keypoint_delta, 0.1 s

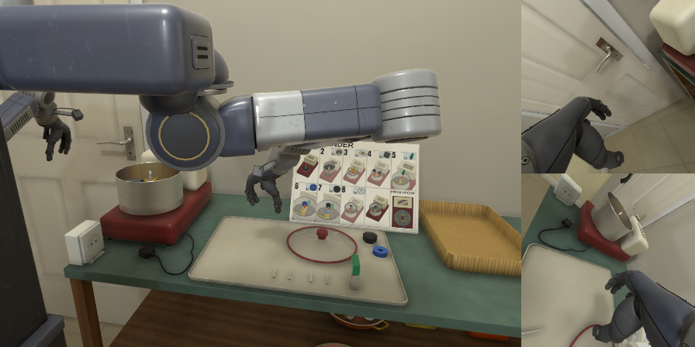R 18 373 836, 17 97 19, -74 0 68, 67, tips 15 6 124, 24 88 126, 6 88 126, -10 40 66, -21 39 59. L -658 303 1064, -27 96 -1, 3 0 -100, 67, tips 15 -6 125, 24 -88 126, 7 -88 126, -10 -40 66, -21 -39 60. Base. Camera 542, 0 32 95, 100 -1 0

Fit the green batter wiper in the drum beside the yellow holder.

R547513471505500510485500500t500500500i500500500m500501500r500500500l500500499 L501500500499500495499500504t500500500i500500500m500500500r500500500l500500500 B500500500
